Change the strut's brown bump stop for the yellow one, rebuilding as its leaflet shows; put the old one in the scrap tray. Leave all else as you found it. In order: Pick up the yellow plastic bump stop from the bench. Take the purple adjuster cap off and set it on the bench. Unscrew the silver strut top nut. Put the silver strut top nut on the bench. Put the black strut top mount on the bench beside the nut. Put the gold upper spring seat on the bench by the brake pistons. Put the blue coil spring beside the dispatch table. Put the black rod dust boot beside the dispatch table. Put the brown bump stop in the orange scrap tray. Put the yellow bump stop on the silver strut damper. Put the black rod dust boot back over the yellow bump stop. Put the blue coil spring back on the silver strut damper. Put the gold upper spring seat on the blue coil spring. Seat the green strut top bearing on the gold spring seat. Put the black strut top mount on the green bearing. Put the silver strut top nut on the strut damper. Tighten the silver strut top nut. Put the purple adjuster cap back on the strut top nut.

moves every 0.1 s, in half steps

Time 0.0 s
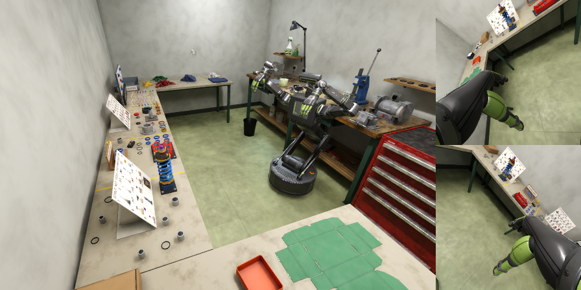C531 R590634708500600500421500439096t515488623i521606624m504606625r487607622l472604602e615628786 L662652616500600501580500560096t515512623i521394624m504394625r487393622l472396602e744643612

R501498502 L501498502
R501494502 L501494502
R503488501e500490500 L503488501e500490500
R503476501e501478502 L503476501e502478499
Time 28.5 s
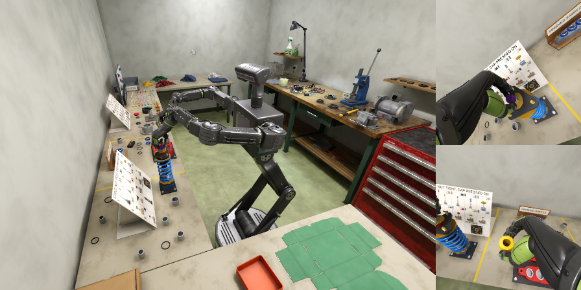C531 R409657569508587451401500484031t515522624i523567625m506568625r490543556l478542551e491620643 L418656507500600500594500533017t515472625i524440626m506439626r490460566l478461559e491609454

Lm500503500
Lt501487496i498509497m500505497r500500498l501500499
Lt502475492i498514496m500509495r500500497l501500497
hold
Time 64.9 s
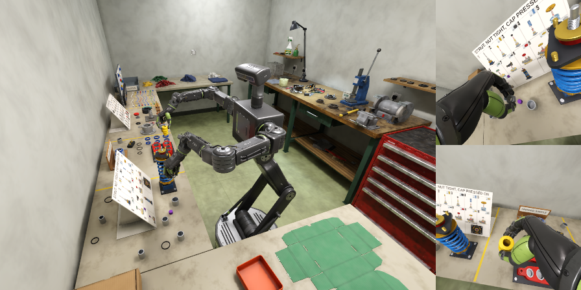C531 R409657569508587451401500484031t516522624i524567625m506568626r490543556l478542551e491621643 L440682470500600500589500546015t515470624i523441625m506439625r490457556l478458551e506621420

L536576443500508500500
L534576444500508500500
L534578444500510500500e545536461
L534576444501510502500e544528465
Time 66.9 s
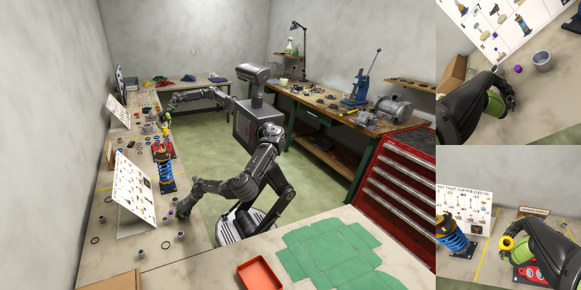C531 R409657569508587451401500484031t516522624i524567625m506568626r490543556l478542551e491620643 L454730446500600500594500533014t514470624i523443625m506440624r490457556l478458551e525644406

L502498499
hold
hold
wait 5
Lt501488497i499505499m500507498
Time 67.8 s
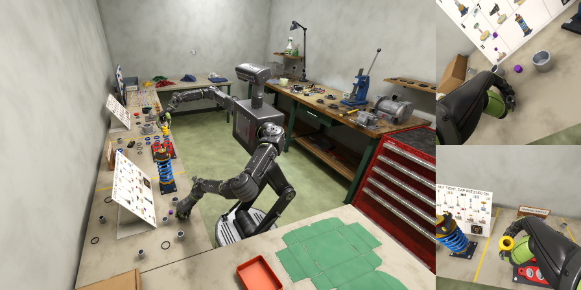C531 R409657569508587451401500484031t515522624i524567625m506568626r490543556l478542551e491620643 L454730446500600500594500533014t514470624i524442625m506439624r490457556l478458551e525644406

Lt500496499i500502499m500502499
Lt500501500i500499500m500499500
Lt500503500i500497500m500497500
Lt500505500i500495500m500495500
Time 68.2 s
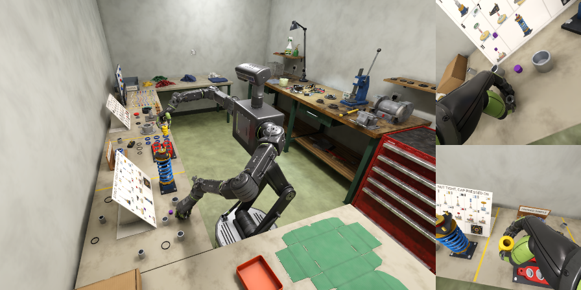C531 R409657569508587451401500484031t515522624i524567625m506568626r490543556l478542551e491620643 L454730446500600500594500533019t514473624i524440625m506437624r490457556l478458551e525644406

Lt501517500i500478500m500482500r500500503l501502502
Lt501528500i500469500m500472501r500501504l500501503
Lt502541497i500462500m500465501r500502507l501502506
Lt501528497i500468497m500473500r500501504l500501505
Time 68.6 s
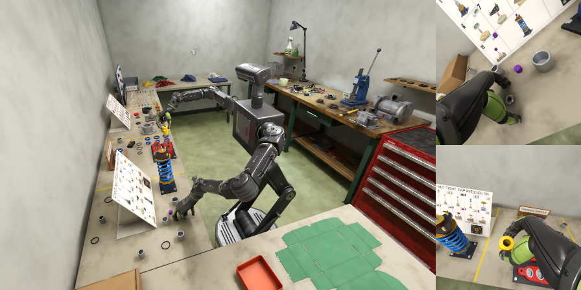C531 R409656569508587451401500484031t515522624i524567625m506568626r490543556l478542551e491620643 L454730446500600500594500533090t515508624i524402626m506405626r490459562l479460556e525644406

Lt500513498i499486498m500481499r500499503l500501502
Lt500499500i500496499r500500502l500500502
Lm500498500r500500502
Rt502521495m500490496 Lm500501500
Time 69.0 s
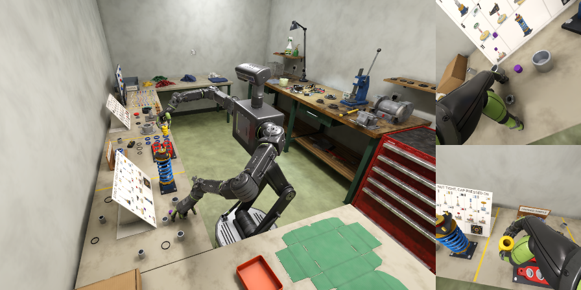C531 R409657569508587451401500484031t515522624i524567625m506568626r490543556l478542551e491620643 L454730446500600500594500533096t515512623i524393624m506392625r490459564l478461558e525644406

L504502500i500501500r500501501l500500501
L506506500m500501500r500501501
Ll501500501
L504500499r500500501
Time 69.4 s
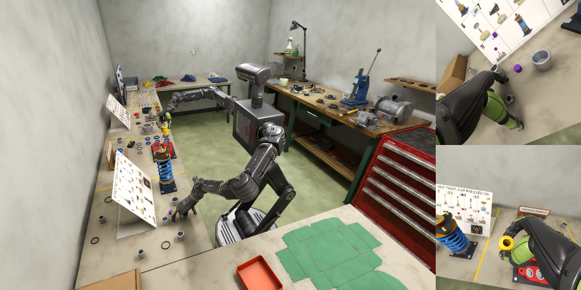C531 R410656569508587451401500484031t515522624i524567625m506568625r490543556l478542551e491620643 L454730446500600500594500533096t515512623i524394624m506392625r490460565l479461559e526644406

L504480499m500502501
L503452501
L497428510
L491418521e485456500
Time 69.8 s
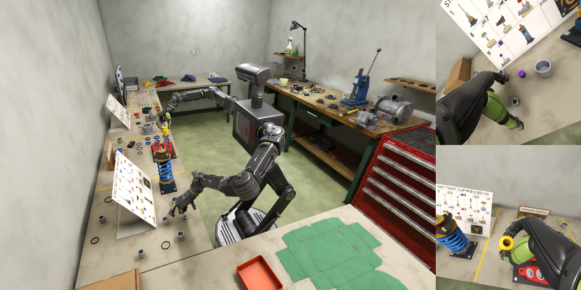C531 R409657569508587451401500484031t515522624i524567625m506568625r490543556l478542551e491620643 L453719447500600500594500533096t515512623i524394624m506394626r490460566l479461559e526640405

L480416536e471454509
L470418550500502500500e462460519
L466418556e455462528
L465416559e453460534
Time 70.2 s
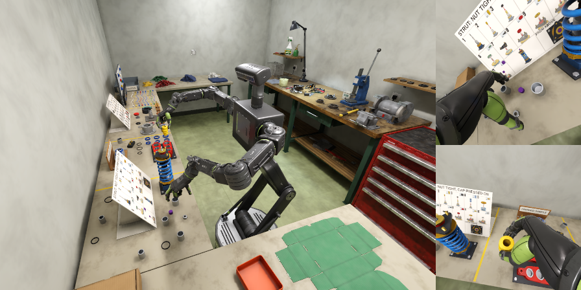C531 R409657569508587451401500484031t515522624i524567625m506568625r490543556l478542551e491621643 L446701458500600500595500533096t515512623i524394624m506394626r490460566l479461559e518631408

L468416560
L467414558
L467414558
L465416559e459454548
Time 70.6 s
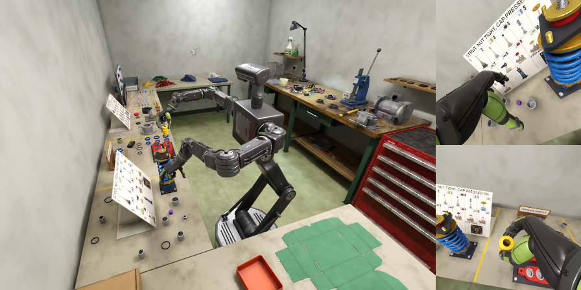C531 R409657569508587451401500484031t515522624i524567625m506568625r490543556l478542551e491621643 L438683472500600500595500533096t515512623i524394624m506394626r490460566l479461559e509622417

L465416559
L465414559
L468416560
Rt503521495 L468416560
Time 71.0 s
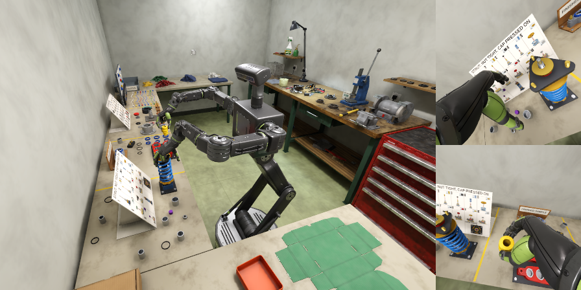C531 R409657569508587451401500484031t515522624i524567625m506568625r490543556l478542551e491621643 L430665485500600500595500533096t515512623i524394624m506394626r490460566l479461559e501613429

L468420556
L468426556e478460565
L467446558
L466466561
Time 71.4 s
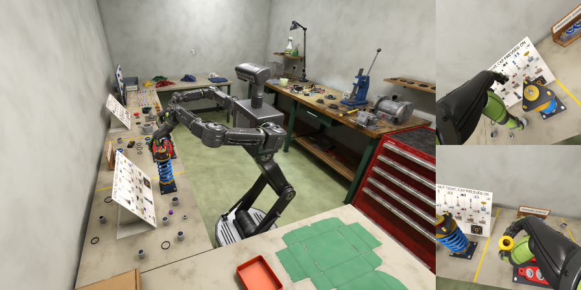C531 R409656569508587451401500484031t516522624i524567625m506568625r490543556l478542551e491620643 L422651498500600500595500533096t515512623i524394624m506394626r490460566l479461559e495605444

L468504556
L473532547
L486552525
L498558505
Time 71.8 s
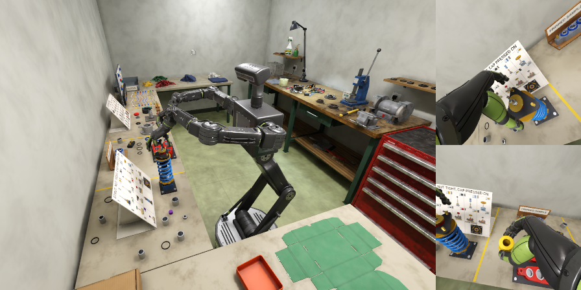C531 R409657569508587451401500484031t516522624i524567625m506568625r490543556l478542551e491620643 L416659507500600500594500533096t515512623i524394624m506394626r490460566l479461559e491609455

L503556497
L505546496e497542497
L504526499e496534501
Le498512505
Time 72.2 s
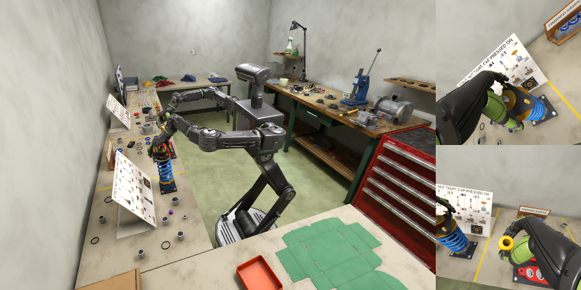C531 R409656569508587451401500484031t516522624i524567625m506568625r490543556l478542551e491621643 L416668506500600500595500533096t515512623i524394624m506394626r490460566l479461559e490617454

Rt500521495m500491497
hold
hold
hold
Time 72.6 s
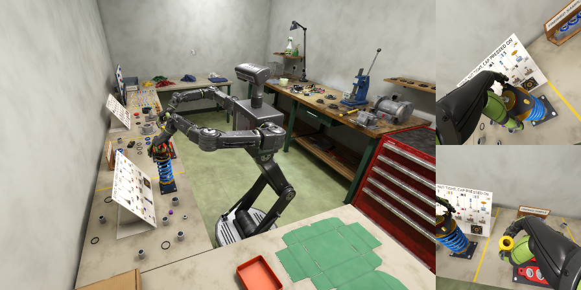C531 R409657569508587451401500484031t515522624i524567625m507568625r490543556l478542551e491621643 L416667506500600500595500533096t515512623i524394624m506394626r490460566l479461559e490617454

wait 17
Lt500494502i500504502m500503500
Lt500489502i500510502m500504500
Li500509501m500504500
Lt500495500i500505500m500504500
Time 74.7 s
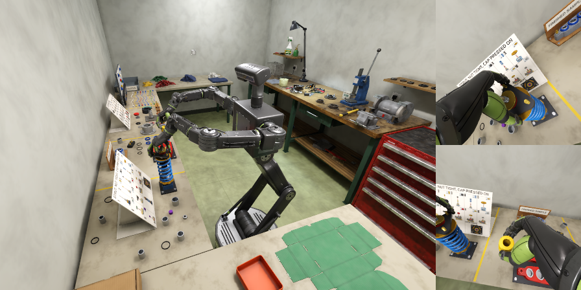C531 R409657569508587451401500484031t515522624i524567625m507568625r490543556l478542551e491621643 L416667506500600500595500533087t515503625i524403626m506398626r490460566l479461559e490617454

Lt500502500i500497500m500504500
Lm500504500
Lm500504500
Lt500496500i500502500m500501500
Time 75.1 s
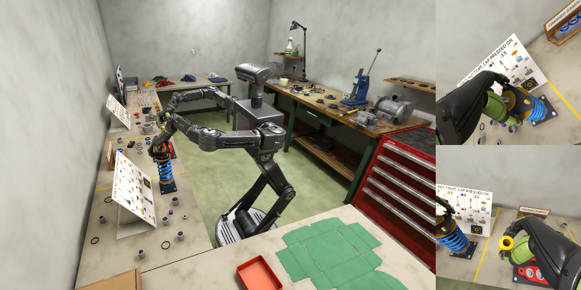C531 R409657569508587451401500484031t515522624i524567625m507568625r490543556l478542551e491621643 L416667506500600500595500533089t515505625i524400626m506401625r490460566l479461559e490617454

Lt500482501i499509501m500508500r500500498l500500498
Lt501469500i499515502m500514500r500500497
L504496499t501465499i499516502m500518499l500500497
L504480499t501465497i499517501m500520498r500500497
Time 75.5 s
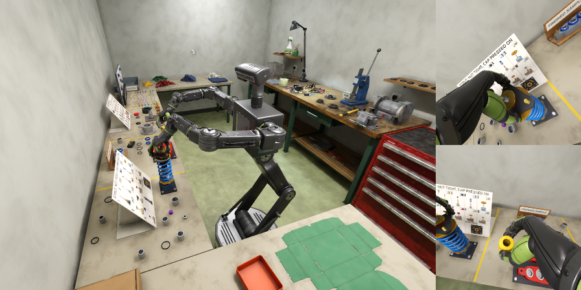C531 R409657569508587451401500484031t515522624i524567625m507568625r490543556l478542551e491621643 L417667506500600500595500533080t515498625i525403626m505403625r490460563l479461557e490617454

Rt502521495 L504458499i498518501r500500497l501500498
L504444499m501519499r500500497l501499498
L504438499r500500497l501499498
L504434499i497517501l500500498
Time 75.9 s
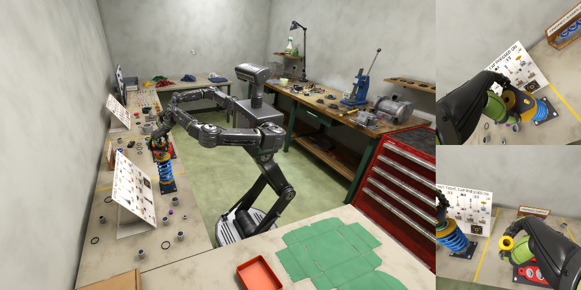C531 R409657569508587451401500484031t516522624i524567625m507568625r490543556l478542551e491621643 L416655506500600500594500533080t515499625i525404626m505404625r490460560l479460554e490612454

L506436493r500499497l500500498
L518450474
L530466450l500499498e515482451
L537494436r499499498e521492434
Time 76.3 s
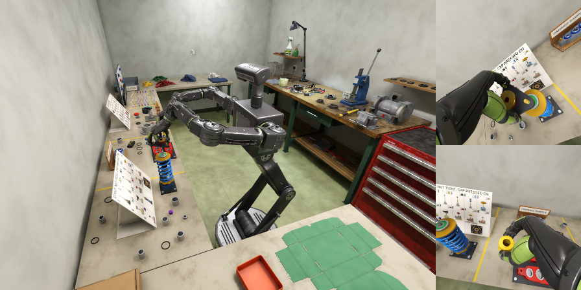C531 R409657569508587451401500484031t516522624i524567625m507568625r490543556l478542551e491621643 L420646499499600500595501533080t515499625i525404626m505404625r490459557l479459552e493607449

L541522434e520512432
L540548437e521526434
L537566440e523534437
L535576441e524542441
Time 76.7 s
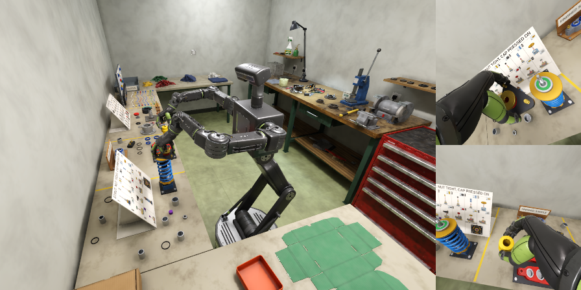C531 R409657569508587451401500484031t516522624i524567625m507568625r490543556l478542551e491621643 L429659486500600500595500533080t515499625i525404626m505404625r490458556l479459551e498611433

L536578439e529544441
L538578438e535542441
L538578438e535544447
L538578438e537540451
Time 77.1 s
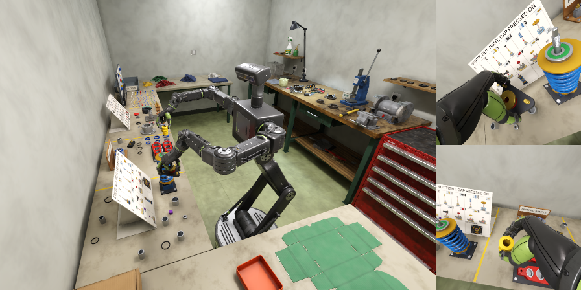C531 R409656569508587451401500484031t516522624i524567625m507568625r490543556l478542551e491620643 L437677472500600500595500533080t515499625i525404626m505404625r490458556l479459551e506621420

L536578439e542540453
L536580439e543542457
L536578439e545538461
L538578438e546536465
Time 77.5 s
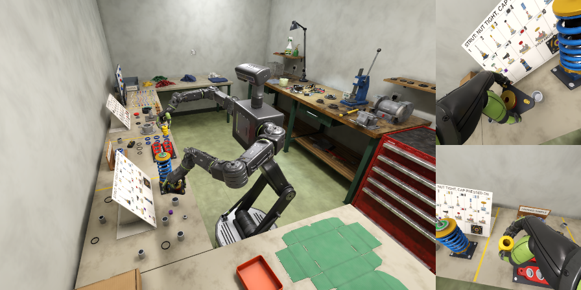C531 R409657569508587451401500484031t516522624i524567625m507568625r490543556l478542551e491621643 L444695459500600500595500533080t515499625i525404626m505404625r490458556l479459551e516630410

L538578438e546534469
L536580443
L533582446
L524582458t502466498i496517501m503518499r500499499l500499499
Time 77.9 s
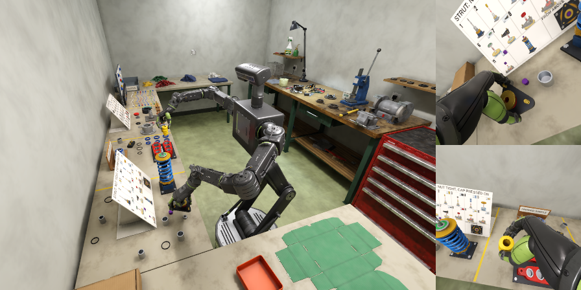C531 R409656569508587451401500484031t516522624i524567625m507568625r490543556l478542551e491621643 L451714447500600500595500533080t515499625i525404626m505404625r490458556l479459551e526638404

L516582474
L508568488e499530509
L503548497
L500524500
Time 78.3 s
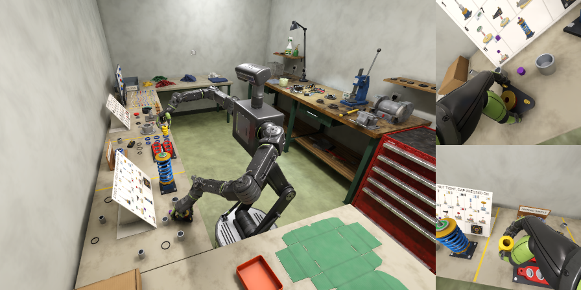C531 R409657569508587451401500484031t516522624i524567625m507568625r490543556l478542551e491621643 L452728445500600500595500533080t515499625i524404626m506404625r490457555l478458551e528645405

hold
hold
hold
L501498497
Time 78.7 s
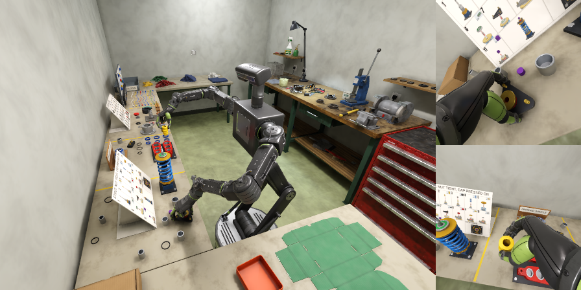C531 R409656569508587451401500484031t516522624i524567625m507568625r490543556l478542551e491621643 L452728445500600500595500533080t515499625i524404626m506404625r490457555l478458551e528646405

hold
L502498499
hold
L502496499
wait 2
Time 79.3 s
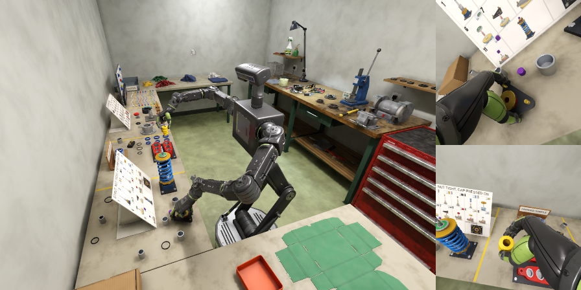C531 R409657569508587451401500484031t516522624i524567625m507568625r490543556l478542551e491621643 L452727444500600500595500533080t515499625i524404626m506404625r490457555l478458551e528646405

hold
hold
L504498499t501481500i497509501m501510500
Lt500498500i500501500m500501500
Lt500502500i500498500m500498500
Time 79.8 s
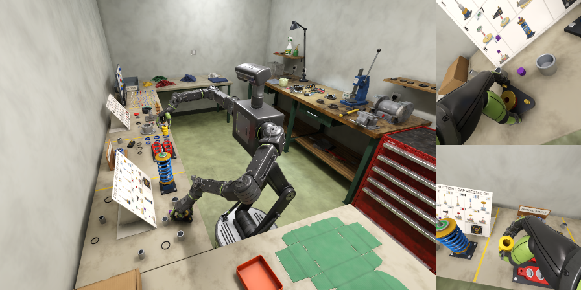C531 R409657569508587451401500484031t516522624i524567625m507568625r490543556l478542551e491621643 L452727444500600500595500533082t516501625i525403626m505403625r490457555l478458551e528646405

L502498499t500504500i500497500m500496500
Lt500509499i499493499m501491500r500501502l500501501
Lt500510498i499493498m501491500r500502506l500502504
Lm501495500r500501505l501502506
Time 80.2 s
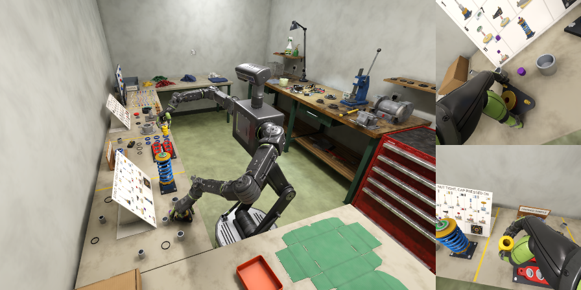C531 R409657569508587451401500484031t516522624i524567625m507568625r490543556l478542551e491621643 L452727444500600500595500533096t515510623i524396625m506394625r490459559l478460553e528646405

Lt500503499r500501503l500500504
Li500499500r500501505l500500502
Ll500500502
Lr500500504
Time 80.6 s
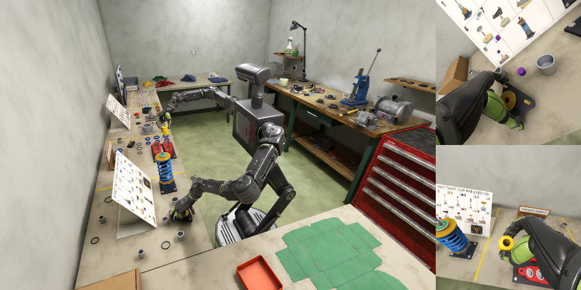C531 R409657569508587451401500484031t516522624i524567625m507568625r490543556l478542551e491621643 L452727444500600500595500533096t515512623i524394624m506393625r490460565l478460557e528646405

hold
Ll501500501
Lr500500501
Ll500500501
Ll500501501
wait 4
L504500500
L504504500
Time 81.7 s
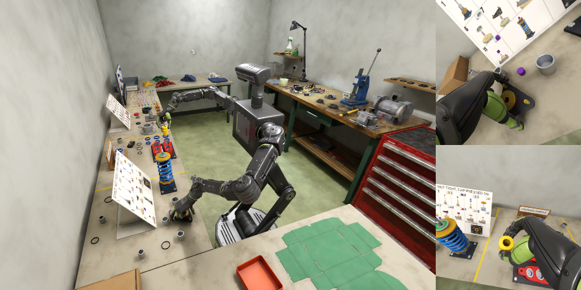C531 R409657569508587451401500484031t516522624i524567625m507568625r490543556l478542551e491621643 L452728444500600500595500533096t515512623i524395624m506393625r490460566l478461559e528646405

L506504500
hold
L502488499
L502466499
